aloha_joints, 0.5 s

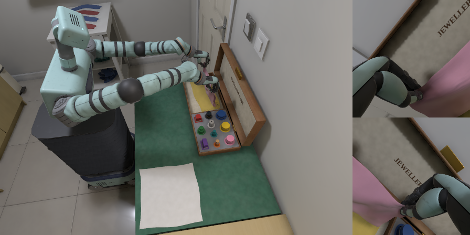R joints 128 40 -119 66 -110 45 -123, 768 -106 142, 21 0 -98, 98 0 21, 0, tips 12 31 105, 18 41 105, 4 41 106. L joints 86 29 -35 68 47 -84 66, 775 94 141, 31 0 -95, -95 1 -31, 0, tips 12 -27 104, 17 -37 104, 4 -39 105. Torso joints 126. Base. Camera 536 -803 883, 2 60 -80, 99 -13 -7
[1.504, 0.501, -0.607, 1.186, 0.816, -1.468, 1.160, 0.00, 0.012, -0.027, 0.104, 0.017, -0.037, 0.104, 0.004, -0.039, 0.105, 2.228, 0.691, -2.075, 1.147, -1.920, 0.778, -2.152, 0.00, 0.012, 0.031, 0.105, 0.018, 0.041, 0.105, 0.004, 0.041, 0.106, 0.126, 0.000, 0.000, 0.000]

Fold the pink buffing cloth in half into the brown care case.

[1.562, 0.468, -0.618, 1.034, 0.798, -1.367, 1.085, 0.00, 0.014, -0.041, 0.100, 0.016, -0.030, 0.100, 0.004, -0.035, 0.103, 2.213, 0.680, -2.072, 1.124, -1.916, 0.771, -2.159, 0.00, 0.014, 0.047, 0.100, 0.017, 0.032, 0.101, 0.004, 0.036, 0.104, 0.126, 0.000, 0.000, 0.000]
